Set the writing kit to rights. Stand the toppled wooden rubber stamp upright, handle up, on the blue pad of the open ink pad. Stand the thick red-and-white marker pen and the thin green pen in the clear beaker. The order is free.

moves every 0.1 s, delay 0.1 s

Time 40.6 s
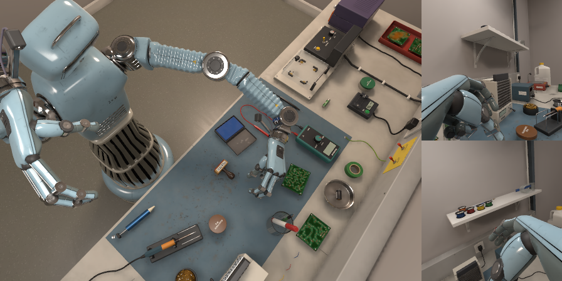C565 R446609292574566512511505401108t516523626i525655627m507655627r489656622l472656603e340609316 L535709310440574471496534594045t516442628i526380627m507380627r491437571l480439562e506673399

L485507511503513489500
L485507512502514489500
L485508511502514489500e498492493
L485508510503514489500
L486507510503514488500
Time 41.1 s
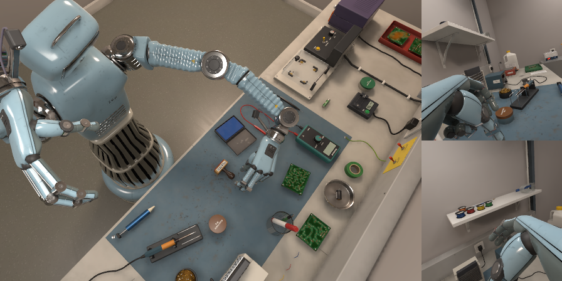C565 R447609292574566512511505401108t516523626i525655627m507655627r489656622l472656603e340609316 L528714317453587489528527592045t516442628i526380627m507380627r491437571l480439562e506669397

L487508510502513488500
L488508509502513489500
L488508509503513489500
L487508510503514489500
L486508511502514489500
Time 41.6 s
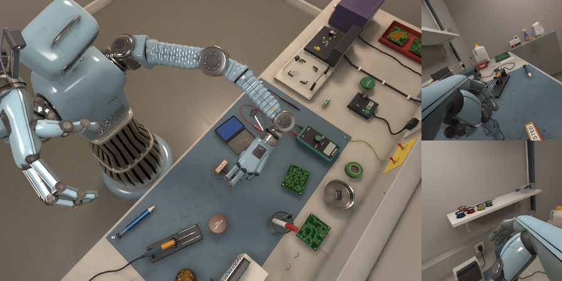C565 R447609292574566512511505401108t516523626i525655627m507655627r489656622l472656603e340609316 L521719323473596503555513582045t516442628i526380627m507380627r491437571l480439562e505663396

L489505509501510491500
L495502505501504496500
hold
hold
L500500500500500500500
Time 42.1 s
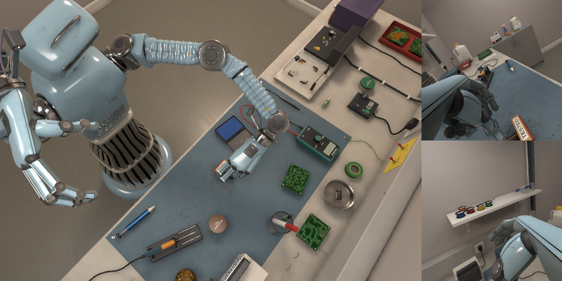C565 R447609292574566512511505401108t516523626i525655627m507655627r489656622l472656603e340609316 L518721326483598508566505575045t516442628i526380627m507380627r491437571l480439562e505659398

L501506498
L504519494
L505527493
L504526495
L502521498
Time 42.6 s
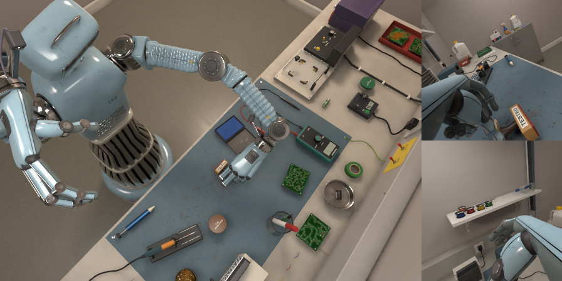C565 R447609292574566512511505401108t516523626i525655627m507655627r489656622l472656603e340609316 L520730324483598508566505575045t516442628i526380627m507380627r491437571l480439562e505665394

L500516499
L500510500
L500504501
hold
hold
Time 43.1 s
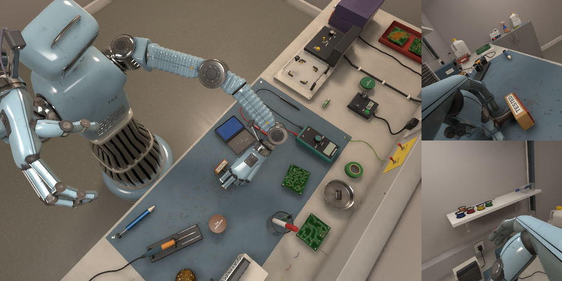C565 R446609292574566512511505401108t516523626i525655627m507655627r489656622l472656603e340609316 L520736323483598508566505575045t516442628i526380627m507380627r491437571l480439562e504671391

hold
Lt500496499i500505500m500505500
hold
Lt500495499i500505500m500505500
Lt500495499i500505500m500505500
Lt500495499i500505500m500505500
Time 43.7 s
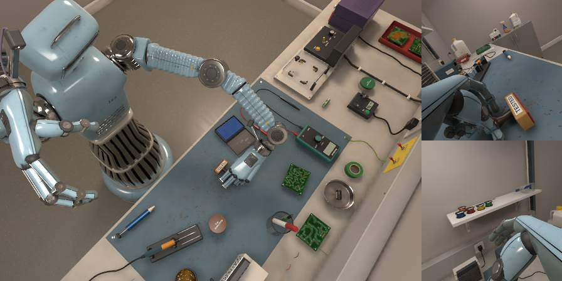C565 R446609292574566512511505401108t516523626i525655627m507655627r489656622l472656603e340609316 L520736323483598508566505575036t516437627i526385627m507385627r491437571l480439562e504671391

L500500500t500495502i500505500m500505500
Lt500495500i500505500m500505500
Lt500495499i500505500m500505500
Lt500498500i500505500m501500500
Lt500501501i500505500m500499500
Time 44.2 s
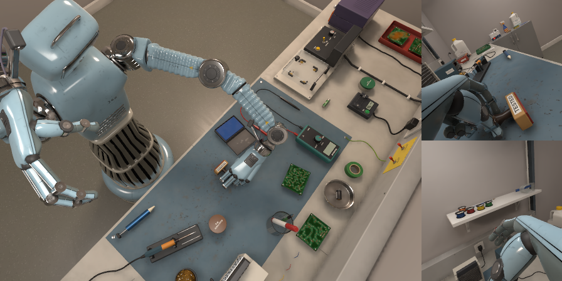C565 R446609292574566512511505401108t516523626i525655627m507655627r489656622l472656603e340609316 L520736323483598508566505575021t516430627i526393627m507391627r491437571l480439562e504671391

Lt499500500i500501500m500502500
Lt500496498i499502499m499505499r500500497l500500498
Lt501492498i499503499m500506499r500501496l500500497
Lt501493498m500504499l501500496
Lt501491498i500507499m500508499r500500496l501500497
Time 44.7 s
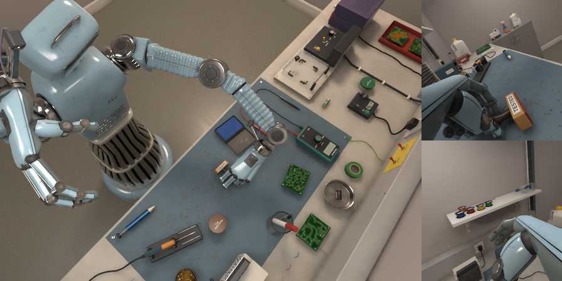C565 R446609292574566512511505401108t516523626i525655627m507655627r489656622l472656603e340609316 L520736323483598508566505575019t516429627i525395627m507392627r491438569l479439560e504671391

Lt501491496r499500496l501500497
Lt501490496r499500496l500500497
Lr499500496l500500497
Lm500507498r500500496l500500497
L500492500499500499500r500500496l500500497
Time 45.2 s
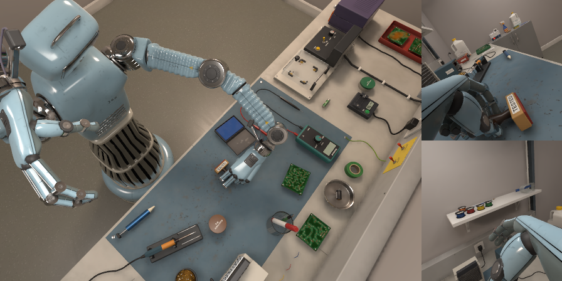C565 R446609292574566512511505401108t516523626i525655627m507655627r489656622l472656603e340609316 L520736323483598508566505575017t516428627i526397627m507393628r491438564l479438555e504671391

L499480500498500498500t501489496m499508498r500499497l500499497
L499472501494500494500m499508498
L498471503490501490500i498506499r499498499
L497472506487501488500t501488496r499498499l501500499
Re500500500 L497474510486501488500i499507499m500509498r499498499e499472540
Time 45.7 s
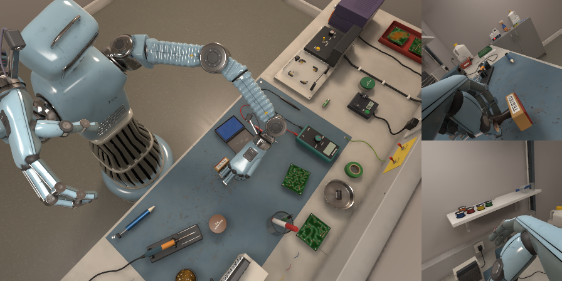C565 R446609292574566512511505401108t516523626i525655627m507655627r489656622l472656603e340609316 L521726323493600499566506574017t516428627i526396627m507393628r491438559l478437552e506660400

L497477514486501488500r500498499
L497480519487501488500r500498499
L497484524487501488500
L497488526486501488500
L497492527487502488500
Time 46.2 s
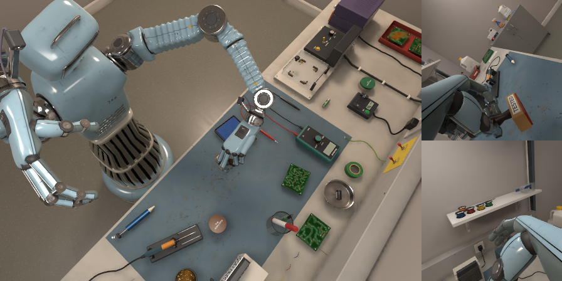C565 R446609292574566512512505401108t516523626i525655627m507655627r489656622l472656603e340609316 L520715330515596475569508572017t516428627i526397627m507393628r491435558l478437551e503649425

L498494528487502488500
L498495528487501488500
L497497528487501488500
L497498528487501488500
L498499528487501488500
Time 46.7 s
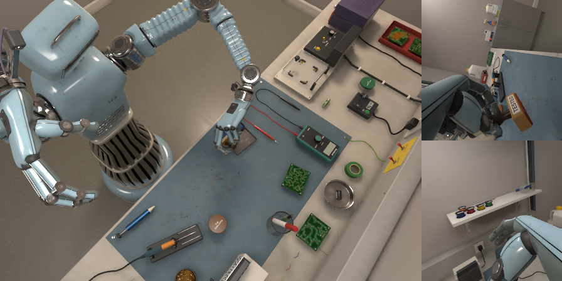C565 R446609292574566512512505401108t516523626i525655627m507655627r489656622l472656603e340609316 L520710345538578450573509568017t516428627i526397627m507393628r491435558l479437551e496651450

L499501528487502488500
L499502528486502488500
L498504528486501487500
L498506527487501487500
L499510526487501487500
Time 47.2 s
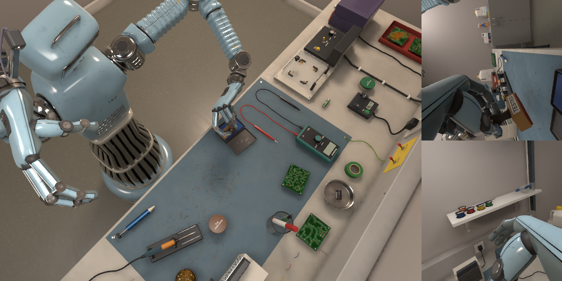C565 R447609292574566512512505401108t516523626i525655627m507655627r489656622l472656603e340609316 L520709360553551432576508565017t516428627i526397627m507393628r491435558l479437551e486653466

L499514525487501487500
L500515524487501487500
L500515523487501487500
L500512517490501490500
L500506508
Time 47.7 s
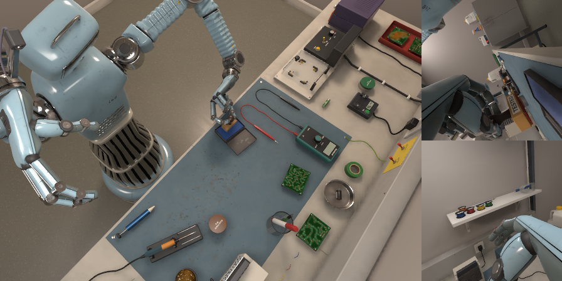C565 R446609292574566512512505401108t516523626i525655627m507655627r489656622l472656603e340609316 L520715374560518422579506562017t516428627i526397627m507393628r491435558l479437551e484655468

hold
hold
Lt502488495
L500499500500500499500
L500501499
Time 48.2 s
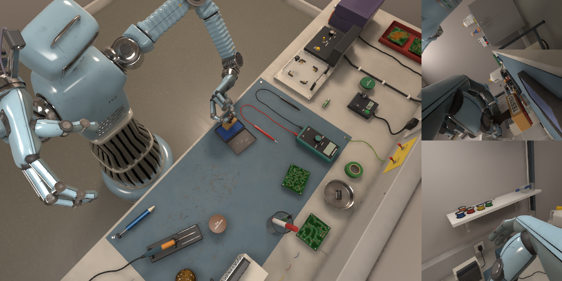C565 R446609292574566512511505401108t516523626i525655627m507655627r489656622l472656603e340609316 L520716376560513421579505561017t516428627i526397627m507393628r491435558l479437551e485656467

L500508499498502500500
L500515499497504501500
L501515499498503501500
L500512499499501500500
L499506500
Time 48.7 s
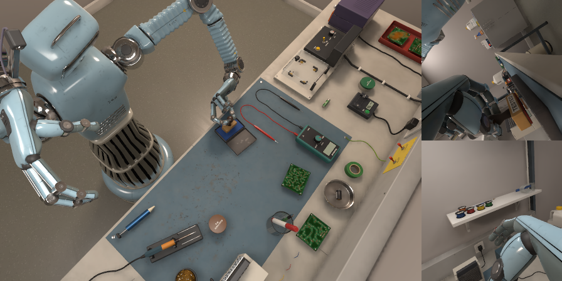C565 R447609292574566512511505401108t516523626i525655627m507655627r489656622l472656603e340609316 L520721375557510418581507558017t516428626i526397627m507393628r491435558l479437551e489660464

hold
hold
hold
Lt502491497i499505499m500507498
Lt501497499i499502499m500502499
Lt500501500i500499500m500499500
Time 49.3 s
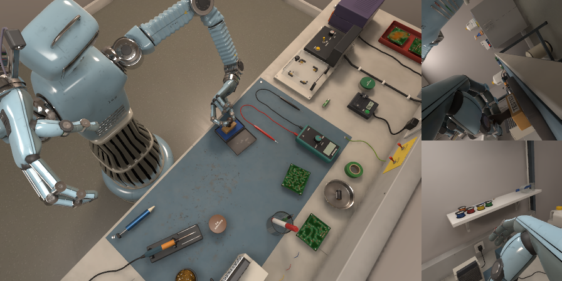C565 R446609292574566512511505401108t516523626i525655627m507655627r489656622l472656603e340609316 L520723375557510418581507558017t517429627i526397627m507393628r491435558l479437551e490661463

Lt499503501i500497500m500497500
Lt499504501i500495500m500495500
Lt499515500i501482499m500484499r500503504l501502504
Lt500509500i500485500m500488500r500503506l500501504
Lt500506500i499491500m500494500r500499507l501501508
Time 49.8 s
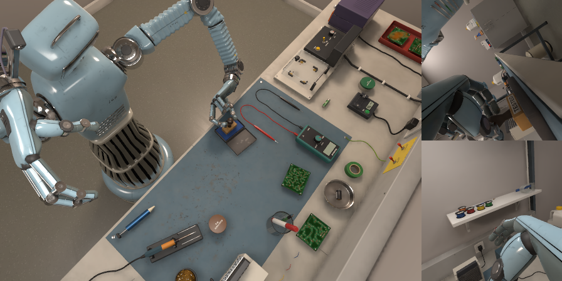C565 R446609292574566512511505401108t516523626i525655627m507655627r489656622l472656603e340609316 L520723375557510418581507558040t516439628i527384627m507382628r491437560l479439553e490661463

Lt500505499r500500505l501500505
Lt500499498l501499504
Lr500500503l501500502
Lr500500503l501500502
Ll501500502
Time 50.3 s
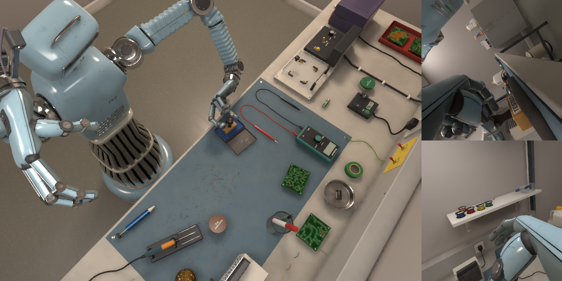C565 R446609292574566512511505401108t516523626i525655627m507655627r489656622l472656603e340609316 L520723375557510418581507558046t516442627i526379627m507380628r491437568l479439560e490661463

Lt500501500r499500503l501500502
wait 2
L498485502r500500501
L497470505
L495460511
L495456518
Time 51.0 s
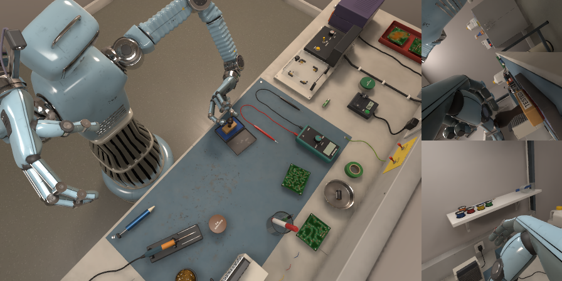C565 R447609292574566512511505401108t516523626i525655627m507655627r489656622l472656603e340609316 L519716376557510418581507558046t516442627i525379627m507380628r491437571l479439563e486657466

L496462527e469486522
L497472535e472492519
L498480535
L499486530
L500493517
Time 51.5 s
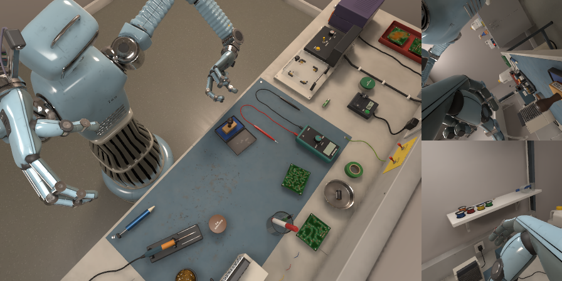C565 R446609293574566512512505401108t516523626i525655627m507655627r489656622l472656603e340609316 L517698392557510419581507558046t516442627i525379627m507380628r491437571l479439563e470650478

hold
hold
hold
hold
hold
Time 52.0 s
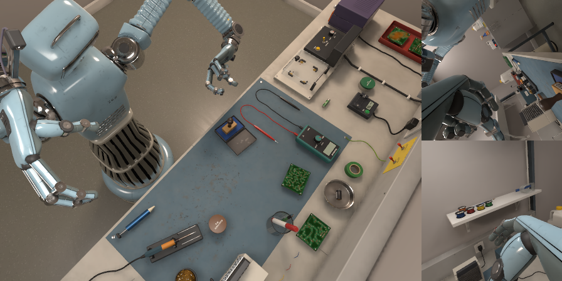C565 R446609292574566512511505401108t516523626i525655627m507655627r489656622l472656603e340609316 L517696396557510418581507558046t516442627i525379627m507380628r491437571l479439563e468650478

hold
hold
hold
hold
hold
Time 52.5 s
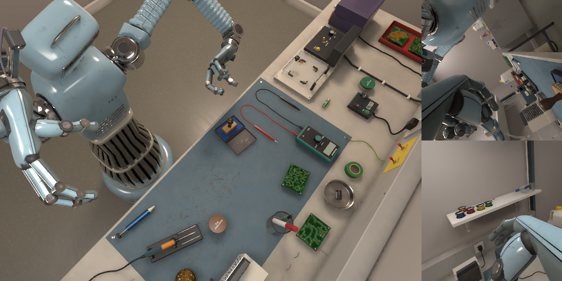C565 R446609292574566512511505401108t516523626i525655627m507655627r489656622l472656603e340609316 L517696396557510418581507558046t516442627i525379627m507380628r491437571l479439563e468650478

hold
hold
hold
hold
hold
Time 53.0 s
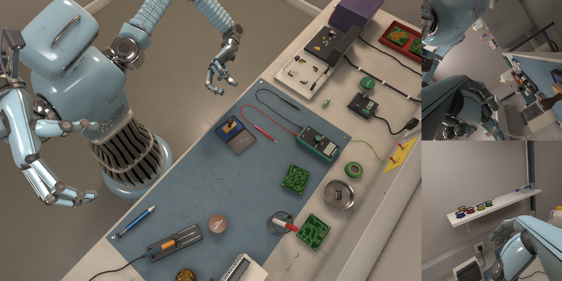C565 R446609292574566512511505401108t516523626i525655627m507655627r489656622l472656603e340609316 L517696396557510418581507558046t516442627i525379627m507380628r491437571l479439563e468650478

done
